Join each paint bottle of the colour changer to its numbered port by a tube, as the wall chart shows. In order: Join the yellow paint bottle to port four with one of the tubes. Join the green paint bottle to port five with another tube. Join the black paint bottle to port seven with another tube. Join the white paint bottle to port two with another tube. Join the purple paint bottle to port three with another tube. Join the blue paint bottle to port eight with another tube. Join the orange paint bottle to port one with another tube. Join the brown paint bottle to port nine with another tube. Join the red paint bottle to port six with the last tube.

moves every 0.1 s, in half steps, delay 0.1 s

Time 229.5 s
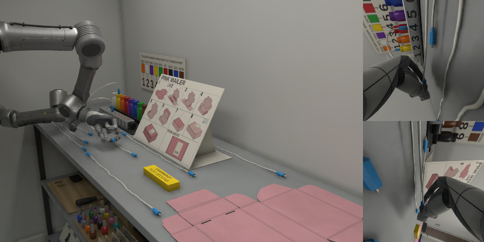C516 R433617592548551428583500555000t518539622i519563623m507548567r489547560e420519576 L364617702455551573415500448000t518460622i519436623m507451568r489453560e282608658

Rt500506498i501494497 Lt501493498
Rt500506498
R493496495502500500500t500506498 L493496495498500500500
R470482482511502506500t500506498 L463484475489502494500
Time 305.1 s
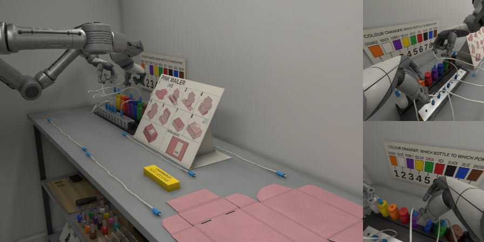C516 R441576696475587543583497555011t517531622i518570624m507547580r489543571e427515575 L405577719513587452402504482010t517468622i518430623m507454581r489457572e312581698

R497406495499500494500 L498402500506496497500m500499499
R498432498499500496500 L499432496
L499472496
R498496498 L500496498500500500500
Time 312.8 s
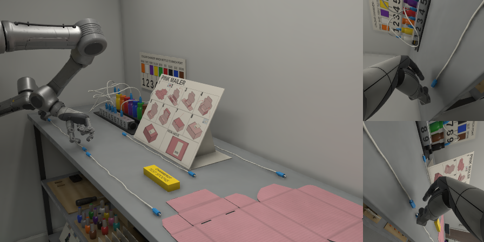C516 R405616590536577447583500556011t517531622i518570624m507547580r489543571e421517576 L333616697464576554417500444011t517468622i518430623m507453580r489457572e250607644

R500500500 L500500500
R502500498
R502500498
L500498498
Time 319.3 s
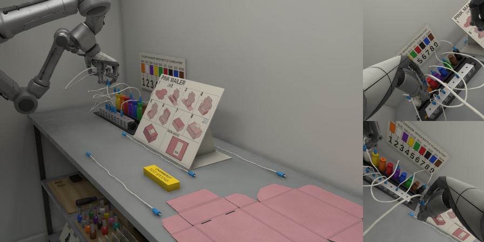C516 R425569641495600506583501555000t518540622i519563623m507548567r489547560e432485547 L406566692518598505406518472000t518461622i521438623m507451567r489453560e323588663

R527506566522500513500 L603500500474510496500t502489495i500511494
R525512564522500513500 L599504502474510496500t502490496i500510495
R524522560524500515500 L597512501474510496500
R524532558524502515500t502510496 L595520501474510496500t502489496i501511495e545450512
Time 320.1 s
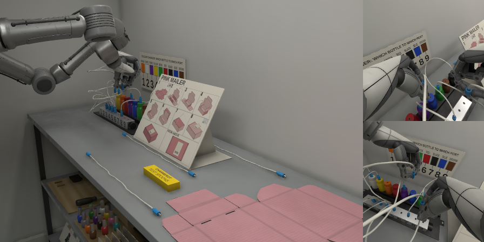C516 R434580665477592532583501556000t518540622i519563623m507548567r489547560e434505551 L443574691515593466402509481000t518461622i519438623m507451567r489453560e340569668

R500584500511500506500 L506558501485502504500t502489496i502510495
R497584495507502505500 L500558502487500504500t502490496i502509495
R497584495507502505500 L497558504487500504500i502509496
R496582497508500503500t501512495i502488494 L498556502487502504500
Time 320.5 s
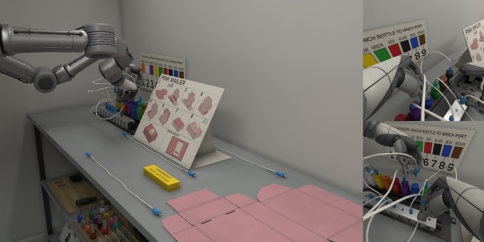C516 R434599666473588540583501555000t518540622i519563623m507548567r489547560e434522551 L445587691511588454402503483000t518461622i519438623m507451567r489453560e342568668

R498564498506500503500t501510496i502489495 L498544500492502503500t502489496i502510495
R498532498t501512496i502488495 L498520500i501511495
Rt501510496i502490495 Lt501490497i501509496
Rt500506498i501493497 Lt500494498i500506498
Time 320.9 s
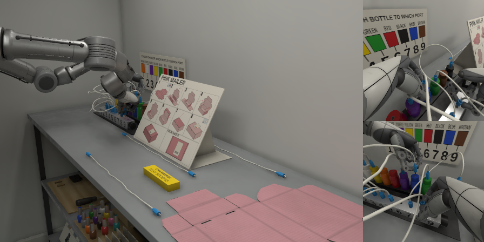C516 R434608666471586542583501556000t518540622i519563623m507548567r489547560e433528551 L445593691509586450401501484000t518461622i519438623m507451567r489453560e342567668

Rt500504499i501495498 Lt501495498i501505498
Rm500500501r500499501 Li501505498m500501501r500501501
Lm500501502
R496498499 Lr500501502
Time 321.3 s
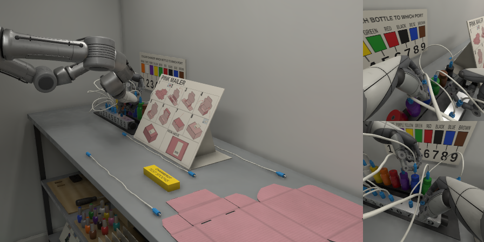C516 R434608666472586542583501556001t518539623i519563624m507548568r489546561e433528551 L445593691509586450401501483001t518461622i519437624m507452568r489454561e342567668

Ri501496498m500500501
Rr500500501
Rm500500502
hold
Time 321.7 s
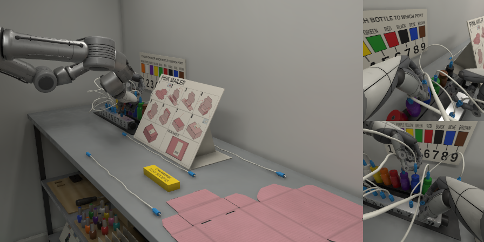C516 R434608666472586542583501556001t518539622i519563624m507548569r489546561e433528552 L445593691509586450401501483001t518461622i519437624m507452569r489454562e342567668

hold
hold
hold
hold
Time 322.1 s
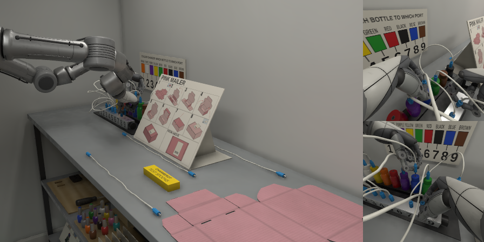C516 R434608666472586542583501556001t518539622i519563624m507548570r489546562e433528552 L445593691509586450401501483001t518461622i519437624m507452569r489454562e342567668

hold
L496502497498500498500
R496500497 L494506499496500497500
R496504497 L496510499
R496508497 L496510499
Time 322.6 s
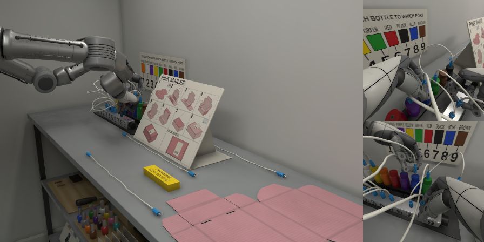C516 R434608666472586542583501556001t518539622i519563624m507548570r489546562e433529552 L444594691510585449401502483001t518461622i519437624m507452569r489454562e342568668

R498510498 L496510497500500498500
R498510498 L496510497
L498506498
Rt501506498i500495498 Lt501493498i501507497r500500499
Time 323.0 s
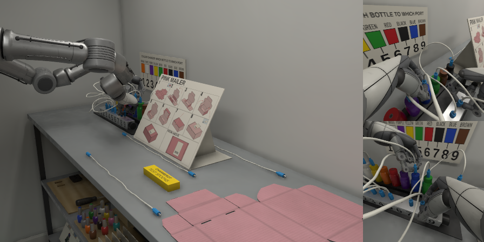C516 R434610666472586542583500556001t518539622i519563623m507548570r489546562e433530552 L444596691511585449401503484000t518461622i519437624m507452569r489454562e341569667

R498502498t501508497i501493497m500500499 Lt501491497i502509496m500500499r500499499
Rt501509497i501491497m500500498r500500499 Lt501489496i502511495
Rt502511496i502490496 Lt501487496i502512495
Rt502513495i502488494 Lt501486495i502513493r500500499
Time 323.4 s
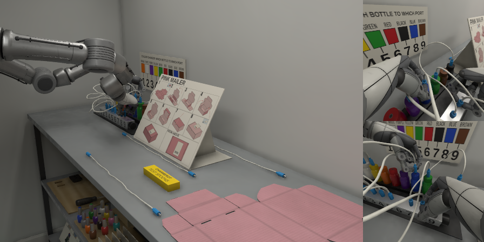C516 R434610666472586542583500556000t518540622i519563623m507548568r489546561e433530552 L444596691511585449401503484000t518461622i519438623m507452568r489453561e341569667

Rt502514495i503487494 Lt501485495i502513493m500499499
Rt502513495 Lt501486495i502513494
Rt502513495i502488494 Lt501486495i502512494
Lt501487495
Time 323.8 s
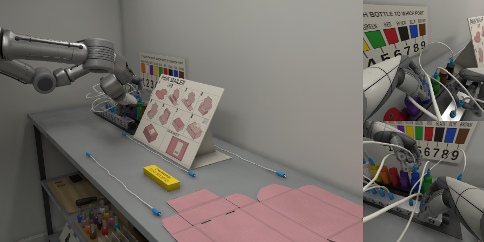C516 R434610666472586542583501556000t518540622i520563623m507548568r489546561e433530552 L444596691511585449401503484000t518461622i519438623m507451568r489453560e341569667

Lt501487496
Lt501487496
Rt502516493i503485492 Lt502483493i503515492m500501501
R498502498t504526487i505476485 L498504498t503473487i505524485r500500501
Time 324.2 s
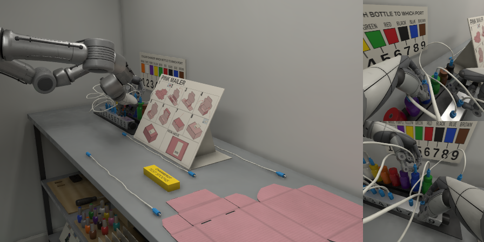C516 R434610666472586542583501556000t518540622i519562623m507548568r489546561e433530552 L444596691511585449401503484000t518461622i519438623m507451568r489453560e341569667

R498504498t505530484i506473481 Lt504469484i506527481
R498506498t504530484 L498506498t504469484i506527481
R498508500t505530484 L498508498t504469484r500500499
R498510500t504530484 L498510498t504469484m500499499
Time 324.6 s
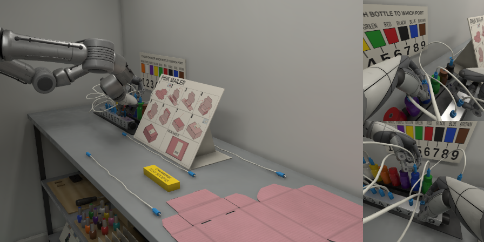C516 R434611666472586542583500556000t518540622i519562623m507548568r489546561e433531552 L444596691511585449401503483000t518461622i519439623m507452568r489453561e341569667

R498510498t504530484 L498512498t504469484
R498512498t504531484i506473482e497500510 L498514498t504469484
R498514500t504530484e495506509 L498514498t504469484i506528481
R498514500t504530484e495510507 L498516498t504469484
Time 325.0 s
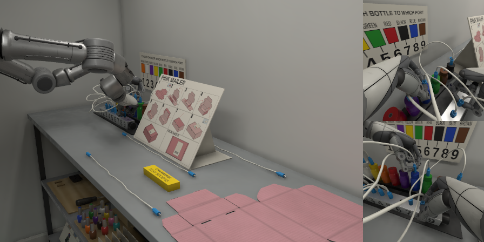C516 R434611666472586542583500556000t518540621i519562623m507548568r489546561e433530553 L444597691511585449401503483000t518461622i519439623m507451567r489454560e341568667

R498516500t504530484 L498518498t504469484
R498518500t504530484 L498520498t504469484
Rt505530485 Lt504469484
Rt505530485 Lt504469484
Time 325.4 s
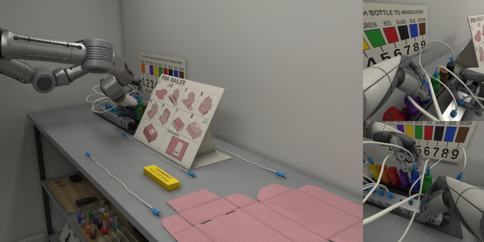C516 R434613666472586542583500556000t518540621i519562623m507548568r489546561e432531553 L444598691511585449401503483000t518461622i519439623m507451567r489454560e341568667

Rt505530485 Lt504469484
R496504499t505530484 L498506498t504469484
R496498499t505530484 L498500498t504469484
R498496500t505530485 L498496498t504469484
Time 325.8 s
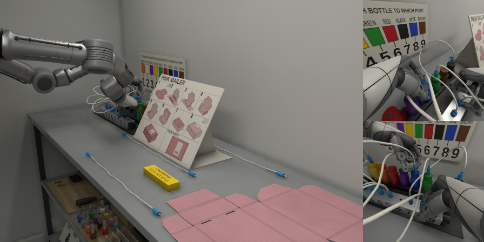C516 R434613666472586542583501555000t518540621i519562623m507548568r489546561e432531553 L444598692511585449401503483000t518461622i519439623m507451567r489454560e341568667

R496494499t505530484 L498494498t504469484
Rt505531484 Lt504469484
R496494499t504528486i505475484m500500499r500501499 Lt504468483
Rt503524489i504479488m500501499 Lt504468483
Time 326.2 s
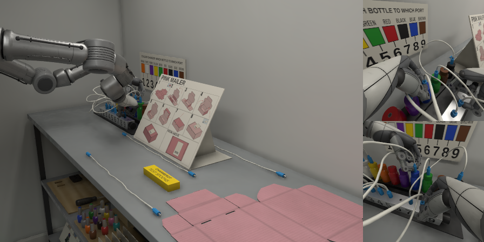C516 R434612666472586541583501555000t518540622i519562623m507548568r489547561e433531553 L444598692510585449401502483000t518461622i519439623m507451567r489454560e341569667

Rt504526487i505476485 Lt504468483i506528480
Rt505530483i506473481 Lt504468483
Rt505531483 Lt504468483
Rt505531483 Lt504468483
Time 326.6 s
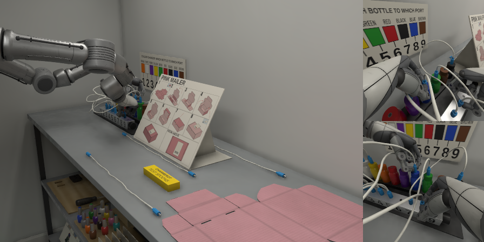C516 R434612666472586542583501556000t518540622i519562623m507549567r489547560e433530552 L444598692511585449401502483000t518461622i519439623m507451567r489454560e341569667

Rt505531483 Lt504468483
Rt505531483 Lt504468483
Rt503521490i504481489 Lt504469484i506527481m500500501
Rt501505498i501495498 Lt502479490i503518488m500501504r500501503
Rt500499500i500501500 Lt500497497i500502497m500501506r500501507
Lt499506500i498492501m500501510r500502509
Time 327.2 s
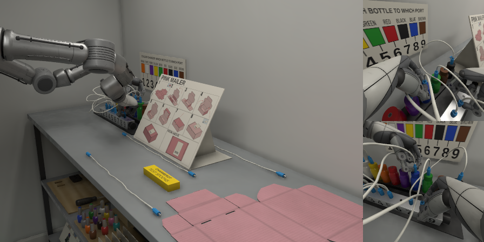C516 R434612666472586542583501556002t518539622i519563624m507549567r489547560e433530553 L444598692511585449401502483000t518461622i520438623m507452571r489455563e341569667

Rt500499500 Lt499508500i498491501m500501509r500502508
Ri500500499 Lt499507501i499491501
Rt500497499i500503499 Li499497500
Rt499494500i499506500m500499505r500498504 Lt500501500i500501500
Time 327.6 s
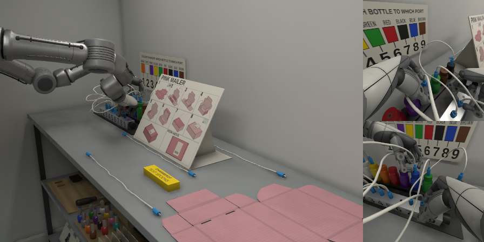C516 R434612666472586542583501556004t517537622i519565623m507549567r489547560e433530553 L445597691511585449401503483012t516469622i518429624m507453580r489457571e341569667

Rm500499506r500499505 L496498497t500499500
Rm500500506r500499506 Li500501500
R501486490t500499500m500500506r500499506 L496494499
R514450474m500499506r500499505 L495478509
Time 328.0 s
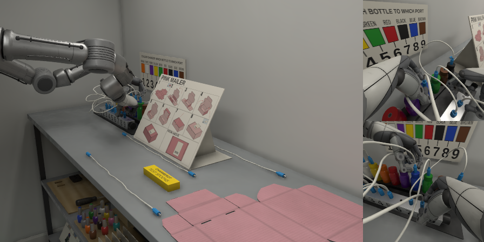C516 R434611666472586542583501556012t517532622i518570623m507548575r489545567e433530552 L444597692511585449401502483011t517468622i518430624m507453580r489457571e341569667

R524416459m500500502r500498504 L493460519
R527400453i500499500m500500502 L493450519
R524396455500500500500m500500502 L492444517
R519392464498500498500 L494430515502498498500
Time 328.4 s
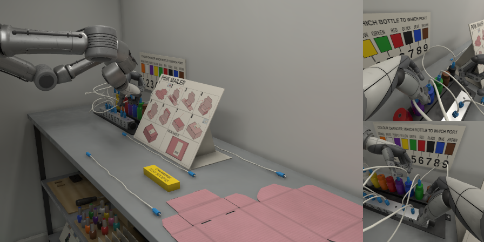C516 R440592657472586542584500555011t517532622i518570624m507548579r489543571e438516541 L443588696511585449401503483011t517468622i518430624m507453580r489457571e342564671

R510392473499500496500 L490420513506496499500
R499394480499500494500m500500501 L477410509508494497500
R487408478497500490500e496434483 L455412506510494497500
R474434470496500487500 L426434510511494495500
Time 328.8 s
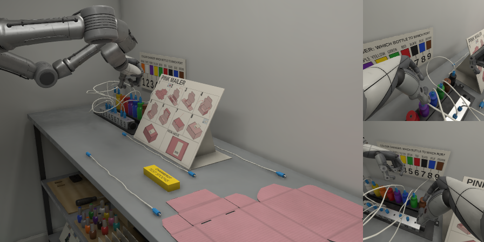C516 R441571653477588542584496555011t517532622i518570624m507547580r489543571e438501534 L439571699515588455402506479011t517468622i518430624m507453580r489457571e339564674

R465460465496500487500 L401462512513492496500
R463480462498502488500 L389482517513492496500
R463492460498502486500 L387492516511494495500
R465498459498500486500 L387498516511494495500
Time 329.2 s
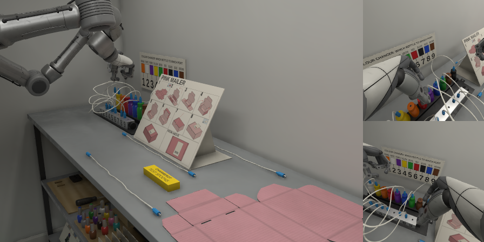C516 R434566645487590541584488554011t517532622i518570624m507547580r489543571e438495529 L418565702521591465404512474011t517468622i518430624m507453580r489457571e325576676

R465502459498500488500 L387504516510494497500e429548502
R465506459498502488500 L387506516510494497500e430544498
R463508459496502487500 L387508516510494497500
R463506459496502487500 L387508516510494497500
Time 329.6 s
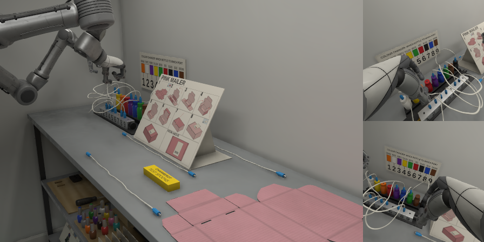C516 R428567636496592540583481553011t517532622i518570624m507547580r489543571e438494526 L394566706526593474406518470011t517468622i518430624m507453580r489457571e309586676

R465506459498500488500 L384508518512494498500
R465506459498500488500 L387508516512494498500
R465508459498502488500 L387508516510494497500
R465508459498502488500 L387508516511494495500e424528483
